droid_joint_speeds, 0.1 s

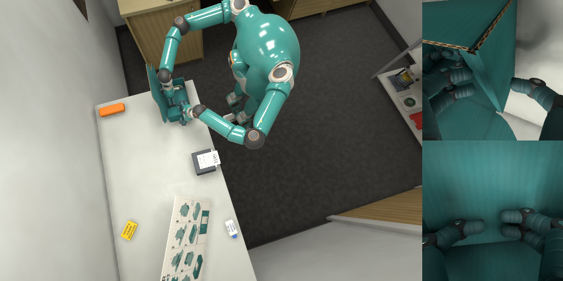R joints 91 33 -79 71 87 -76 -25, 555 -49 -1, 5 7 -100, 14 99 7, 17, tips 0 -18 125, 12 16 128, -12 17 129. L joints 82 63 -76 107 76 -41 -39, 541 88 63, 39 -50 -78, 35 86 -38, 44, tips 0 30 129, 12 -32 131, -12 -29 130. Torso joints 468. Base. Camera 552 620 1145, -10 -27 -96, -92 39 -1

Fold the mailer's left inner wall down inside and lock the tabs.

[0.00, -0.01, 0.00, 0.00, 0.00, 0.00, 0.00, 0.83, 0.000, 0.000, 0.000, 0.000, 0.000, 0.000, 0.000, 0.000, 0.000, 0.13, -0.30, -0.15, 0.03, -0.67, -0.62, 0.70, 0.65, 0.000, 0.000, 0.000, 0.000, 0.000, 0.000, 0.000, 0.000, 0.000, 0.000, 0.000, 0.000, 0.00]
